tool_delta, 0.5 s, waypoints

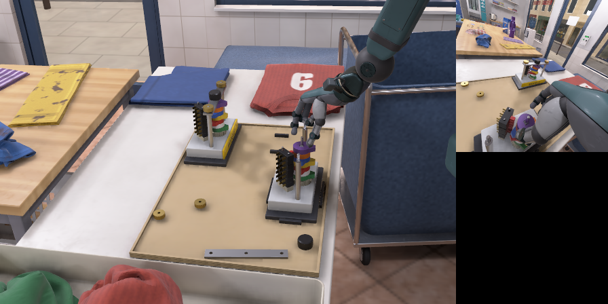R 135 634 1112, -35 91 -21, -43 4 90, 32, tips 15 14 125, 15 79 126, 6 44 74. Base. Camera 805, -3 52 86, 100 5 0

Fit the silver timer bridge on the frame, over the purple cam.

R614454559523457418501t500500500i500500500m500500500 B500500500
